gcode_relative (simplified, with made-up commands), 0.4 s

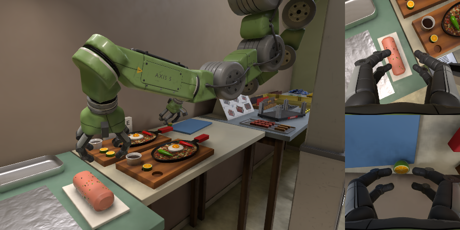R 655 -42 37, 50 4 -87, -8 100 0, 38, tips 18 -27 131, 18 27 131, -18 27 131, -18 -27 130. L 285 552 149, 45 -21 -86, -43 -90 0, 49, tips 18 33 147, 18 -33 147, -18 -33 147, -18 33 146. Base. Camera -191 801 365, 67 -70 -23, -72 -69 1

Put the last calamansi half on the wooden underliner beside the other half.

T1 G91 G1 X2.4 Y-0.1 Z-6.6 A-0.1 B0.2 C-0.5 S37.4
T2 G91 G1 X0.0 Y0.0 Z0.0 A0.0 B0.0 C0.0 S49.3
